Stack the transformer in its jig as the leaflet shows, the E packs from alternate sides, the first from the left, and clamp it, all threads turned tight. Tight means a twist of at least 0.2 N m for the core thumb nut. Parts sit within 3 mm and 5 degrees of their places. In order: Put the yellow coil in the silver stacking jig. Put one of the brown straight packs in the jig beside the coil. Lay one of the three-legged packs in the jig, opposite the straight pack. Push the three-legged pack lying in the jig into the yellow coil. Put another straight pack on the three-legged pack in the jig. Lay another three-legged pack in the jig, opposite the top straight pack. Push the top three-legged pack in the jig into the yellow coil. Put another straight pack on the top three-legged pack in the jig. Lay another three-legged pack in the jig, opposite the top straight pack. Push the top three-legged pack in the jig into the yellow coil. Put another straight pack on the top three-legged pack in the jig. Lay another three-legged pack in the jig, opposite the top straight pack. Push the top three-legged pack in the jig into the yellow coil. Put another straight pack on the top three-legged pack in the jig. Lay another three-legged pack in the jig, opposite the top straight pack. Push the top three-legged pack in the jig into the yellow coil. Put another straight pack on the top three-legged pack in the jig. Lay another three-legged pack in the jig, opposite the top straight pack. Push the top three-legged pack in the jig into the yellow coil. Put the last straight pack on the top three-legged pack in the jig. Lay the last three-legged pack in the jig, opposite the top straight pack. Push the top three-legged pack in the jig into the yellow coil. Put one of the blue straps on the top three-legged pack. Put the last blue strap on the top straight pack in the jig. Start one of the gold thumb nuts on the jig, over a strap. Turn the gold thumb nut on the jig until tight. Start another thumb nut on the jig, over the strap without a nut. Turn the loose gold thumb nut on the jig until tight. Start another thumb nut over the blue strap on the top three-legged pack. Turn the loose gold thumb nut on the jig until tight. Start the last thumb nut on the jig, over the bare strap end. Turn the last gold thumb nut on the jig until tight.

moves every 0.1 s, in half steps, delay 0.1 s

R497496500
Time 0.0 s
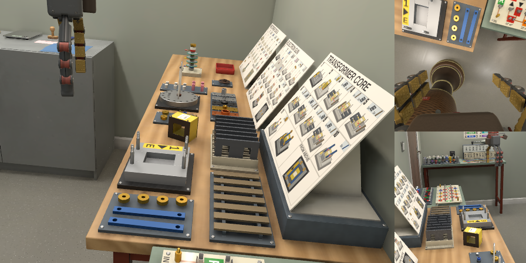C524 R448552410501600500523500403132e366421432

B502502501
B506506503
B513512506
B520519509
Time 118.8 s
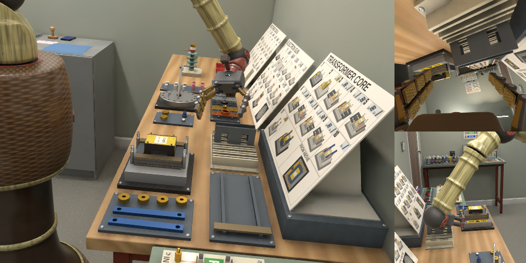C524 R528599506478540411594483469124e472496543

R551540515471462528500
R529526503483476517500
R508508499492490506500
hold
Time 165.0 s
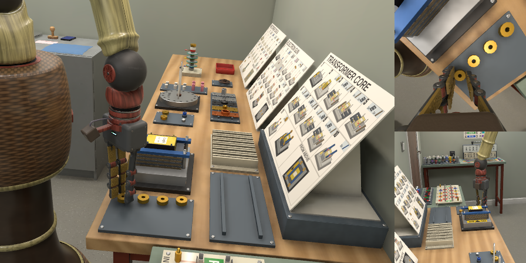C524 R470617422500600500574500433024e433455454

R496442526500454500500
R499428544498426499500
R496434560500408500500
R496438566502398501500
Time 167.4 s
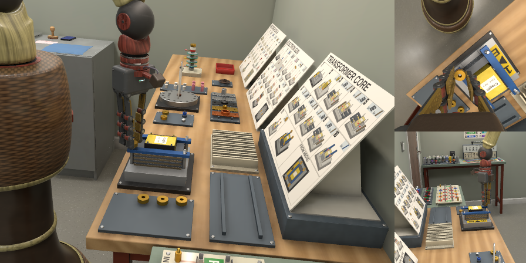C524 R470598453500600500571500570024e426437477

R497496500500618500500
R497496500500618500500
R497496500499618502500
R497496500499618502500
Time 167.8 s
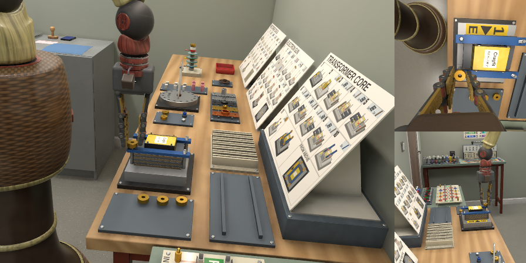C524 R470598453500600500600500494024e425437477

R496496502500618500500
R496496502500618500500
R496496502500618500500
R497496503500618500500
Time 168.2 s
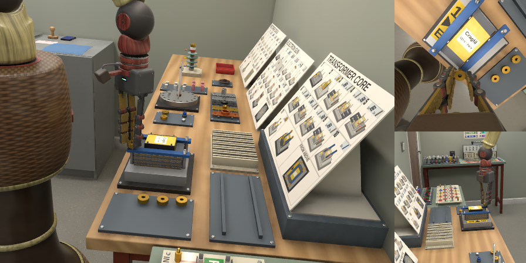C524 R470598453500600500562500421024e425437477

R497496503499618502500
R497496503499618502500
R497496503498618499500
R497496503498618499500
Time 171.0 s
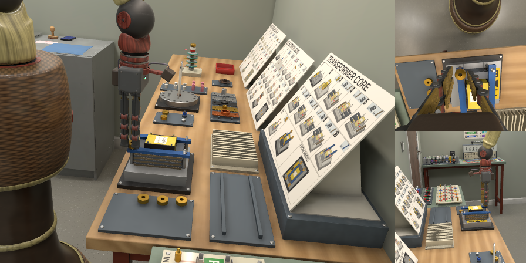C524 R470597453500600500500500600032e424437478

R497494500503380500500
R499492502503380500500
R497494500501380498500
R497496500500380500500
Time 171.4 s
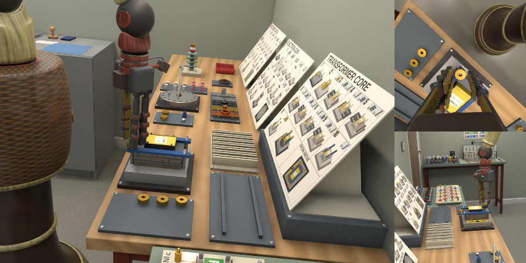C524 R470596453500600500425500566032e424437478

R497498500500382500500
R499498502500382500500
R496498502500380500500
R496496502502380501500
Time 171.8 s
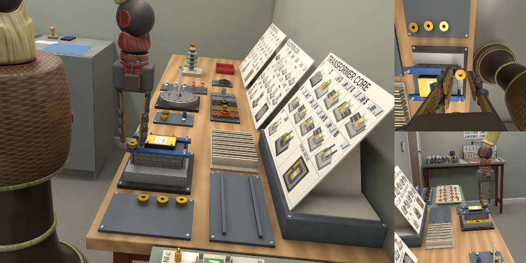C524 R470596453500600500401500486032e424437478

R497496500502380501500
R500496500501380498500
R497498500501380498500
R496498502500382500500
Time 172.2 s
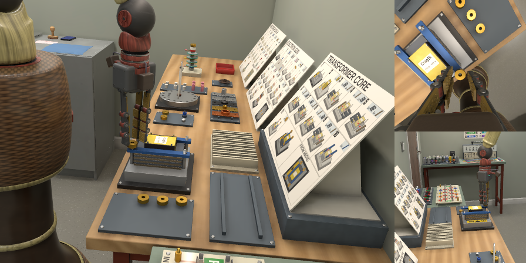C524 R470596453500600500446500416032e424437478

R496498502500382500500
R499498502502380501500
R497500500502380501500
R497500500501380498500
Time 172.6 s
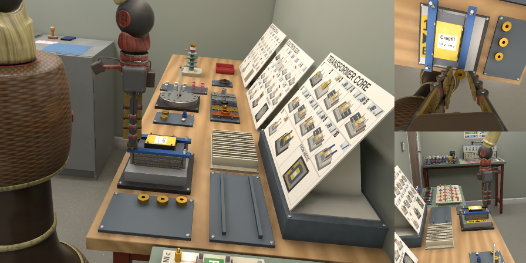C524 R470596453500600500528500404032e424437478

R496498502501382498500
R497496503500382500500
R499496502500380500500
R499496502501380498500
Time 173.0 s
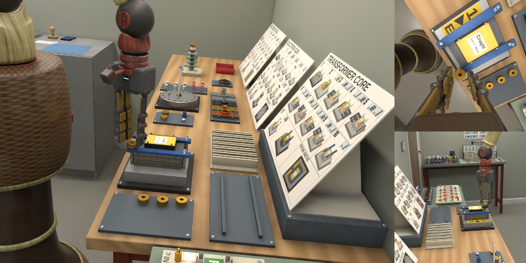C524 R470597453500600500591500459032e424437478

R497496500501380498500
R497498500500380500500
R497500500500386500500
R499506502500414500500
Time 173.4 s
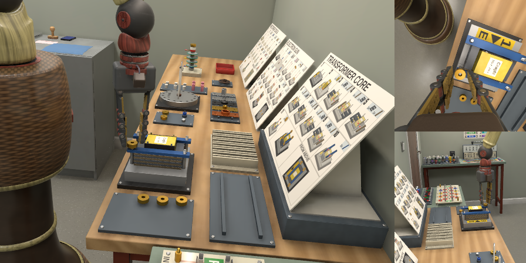C524 R470597453500600500591500542032e424437478

R497510500500446500500
R497506500500474500500
R497500500
hold
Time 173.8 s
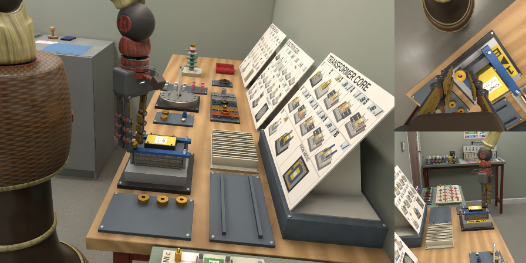C524 R470599453500600500563501578032e425439478

R496496502500500500500
hold
R499496502500500500483
hold
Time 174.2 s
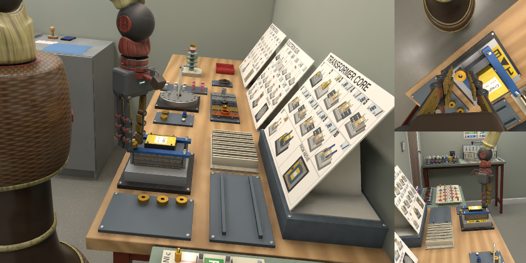C524 R470599453500600500562501578032e425439478

hold
R497498500
hold
hold
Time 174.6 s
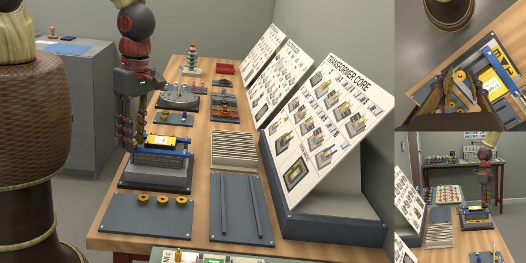C524 R470599453499600500563501578031e425439478

hold
hold
R497496500500508500500
R497496500500550500500
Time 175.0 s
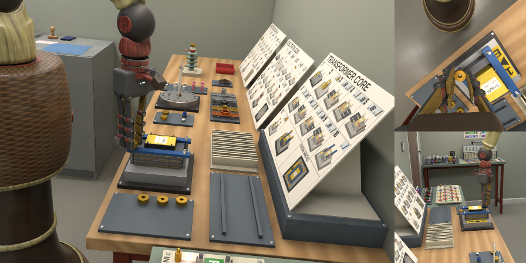C524 R470599453500600500562501578024e425439478

R497496500498594499500
R497496500498618499500
R497496500498622499500
R497496500500624500500
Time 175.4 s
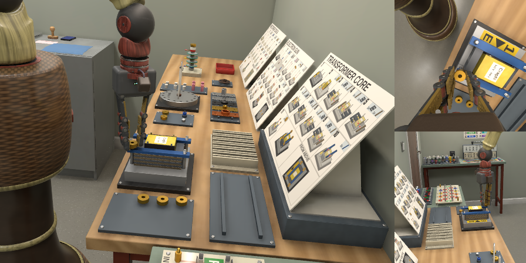C524 R470599453500600500594500533024e425439478

R497496500500624500500
R499496502499624502500
R499496502499624502500
R499496502499624502500
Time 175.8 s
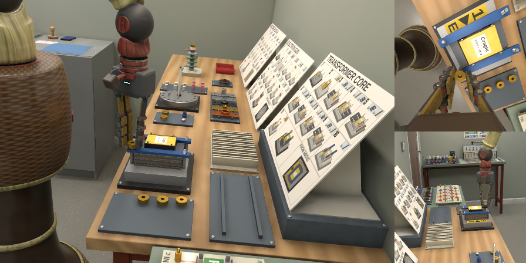C524 R470599453500600500585500448024e425439478

R499496502498624499500
R499496502498624499500
R499496502498616499510
R500496500500574500508
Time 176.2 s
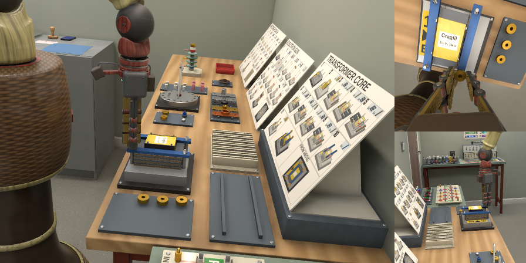C524 R470599453500600500513500401024e425439478

R500496500500530500500
hold
hold
hold
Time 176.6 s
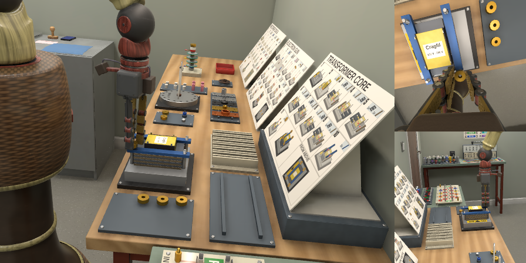C524 R470599453500600500479500402029e425439478

R496496502498494499500
R496488502500476500500
R496482502500452500500
R497484500501424498500
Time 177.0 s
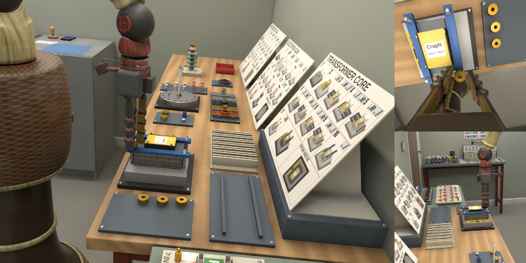C524 R470598453500600500486500401032e424439478

R497492500501404498500
R499496502500396500500
R499496502500394500500
R499496502500392500500
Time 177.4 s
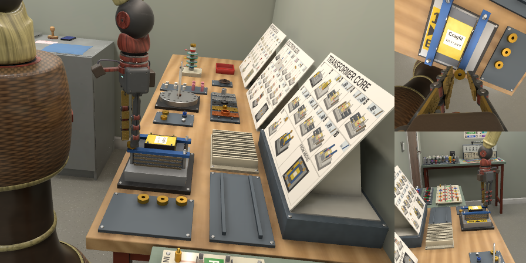C524 R470597453500600500547500412032e423438479

R497496500500392500500
R496496502500392500500
R496496502501392498500
R497498500501392498500
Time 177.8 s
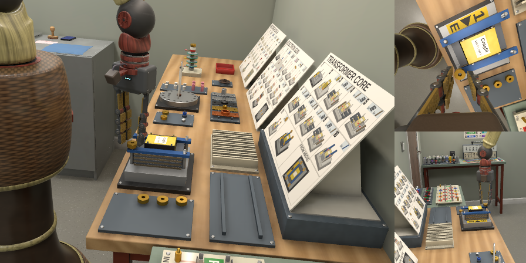C524 R470597453500600500595500470032e423438479

R497498500500394500500
R499498502500394500500
R499500502502398501500
R497506500502420501500
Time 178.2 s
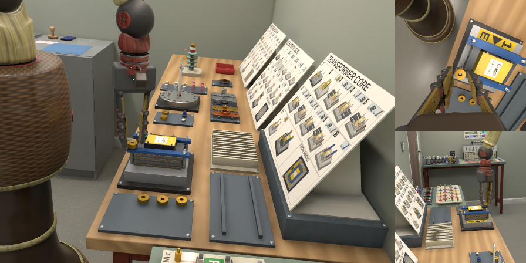C524 R470597453500600500589500545032e423438479

R497510500500446500484
R496506502501474498500
hold
R496496502500500500500
